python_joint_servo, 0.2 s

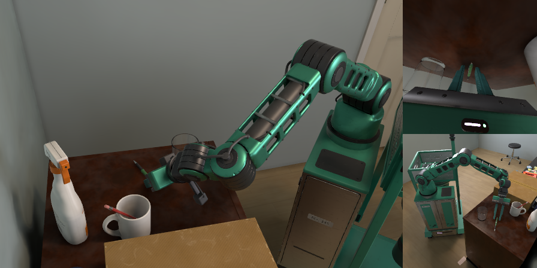R joints -72 55 2 67 66 42 45, 705 530 19, 59 -28 -75, 43 90 0, 32. Camera 276 1173 801, 33 -71 -62, -89 -46 6
arm.servo_j([-1.261, 0.965, 0.035, 1.161, 1.152, 0.732, 0.793])
arm.gripper.move(0.032)

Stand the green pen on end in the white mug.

arm.servo_j([-1.260, 0.967, 0.037, 1.162, 1.150, 0.730, 0.795])
